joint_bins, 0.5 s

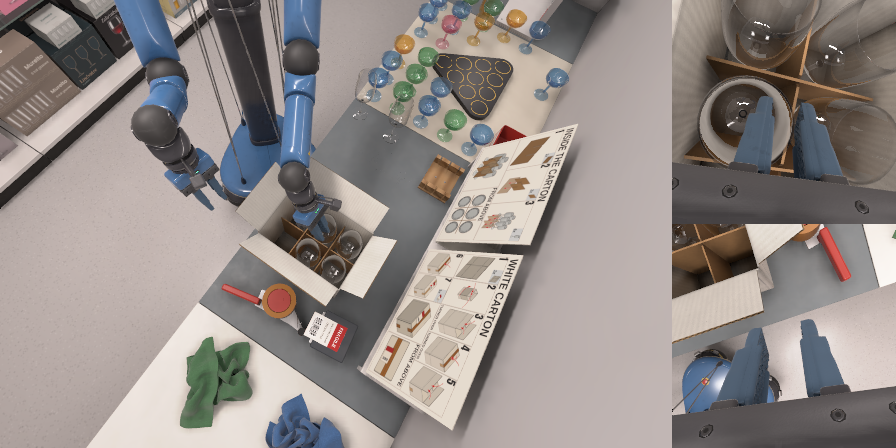R joints -5 30 97 10 -107 154, 639 -130 367, 32 19 -93, 58 -81 3, 30. L joints -15 39 49 -22 -66 -112, 729 125 200, 43 25 -87, 71 -69 16, 21. Torso joints 822. Base. Camera 994 37 1105, -30 14 -94, 23 97 7

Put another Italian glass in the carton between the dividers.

128 128 128 128 128 128 81 127 128 168 132 91 114 73 128 128 128 128
